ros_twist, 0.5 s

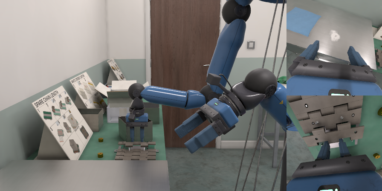R 487 -307 54, 0 -2 -100, 97 -25 1, 31. L 485 287 266, 81 -9 -57, -11 -99 0, 94. Base. Camera 739 944 512, -22 -96 -19, -97 22 -1

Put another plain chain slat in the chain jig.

right_twist: {linear: {x: -0.002, y: 0.000, z: -0.028}, angular: {x: -0.10, y: 0.03, z: -0.02}}
right_gripper: {position: 0.000}
left_twist: {linear: {x: 0.000, y: 0.000, z: 0.000}, angular: {x: 0.00, y: 0.00, z: 0.00}}
left_gripper: {position: 0.094}
cmd_vel: {linear: {x: 0.000, y: 0.000}, angular: {z: 0.000}}
